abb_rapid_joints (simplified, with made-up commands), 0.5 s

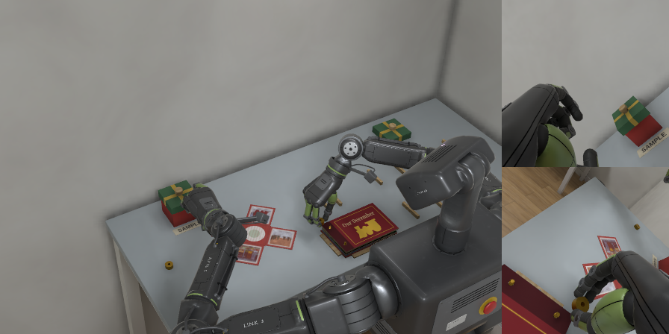R joints 70 27 -73 78 100 -70 -52, 500 -41 857, -1 0 -100, -10 100 0, 13, tips 15 32 125, 23 59 125, 6 61 125, -10 42 56, -22 42 51. L joints 51 67 -52 119 18 -51 56, 570 294 992, 58 7 -81, -81 12 -57, 24, tips 16 -20 107, 16 -74 108, 6 -43 74, -10 -40 66, -22 -40 59. Torso joints 379. Base. Camera -649 836 2250, 67 -38 -64, -50 -87 0
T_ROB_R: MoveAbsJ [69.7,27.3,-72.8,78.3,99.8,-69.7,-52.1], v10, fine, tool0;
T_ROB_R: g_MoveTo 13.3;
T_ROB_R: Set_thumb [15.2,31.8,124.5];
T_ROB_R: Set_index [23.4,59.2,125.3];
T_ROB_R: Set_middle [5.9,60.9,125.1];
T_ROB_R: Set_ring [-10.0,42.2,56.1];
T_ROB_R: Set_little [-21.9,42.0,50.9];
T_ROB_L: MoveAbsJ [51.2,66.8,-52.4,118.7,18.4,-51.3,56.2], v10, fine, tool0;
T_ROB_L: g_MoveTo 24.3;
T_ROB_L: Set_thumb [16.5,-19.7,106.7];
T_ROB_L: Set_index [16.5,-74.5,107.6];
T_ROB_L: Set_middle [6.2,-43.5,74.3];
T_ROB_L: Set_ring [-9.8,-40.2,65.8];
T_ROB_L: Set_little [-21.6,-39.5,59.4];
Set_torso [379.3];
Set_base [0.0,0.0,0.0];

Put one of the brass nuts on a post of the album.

T_ROB_R: MoveAbsJ [68.1,31.4,-72.3,83.0,99.6,-69.3,-51.9], v50, fine, tool0;
T_ROB_R: g_MoveTo 0.0;
T_ROB_R: Set_thumb [16.1,47.1,119.6];
T_ROB_R: Set_index [22.7,52.2,122.5];
T_ROB_R: Set_middle [6.2,53.9,122.3];
T_ROB_R: Set_ring [-10.5,41.7,56.7];
T_ROB_R: Set_little [-21.6,42.0,50.8];
T_ROB_L: MoveAbsJ [51.2,66.8,-52.4,118.7,18.4,-51.2,56.2], v10, fine, tool0;
T_ROB_L: g_MoveTo 24.1;
T_ROB_L: Set_thumb [16.1,-19.1,106.8];
T_ROB_L: Set_index [16.0,-74.5,107.6];
T_ROB_L: Set_middle [6.3,-43.4,73.7];
T_ROB_L: Set_little [-21.4,-39.5,58.8];
Set_base [0.2,0.0,0.0];
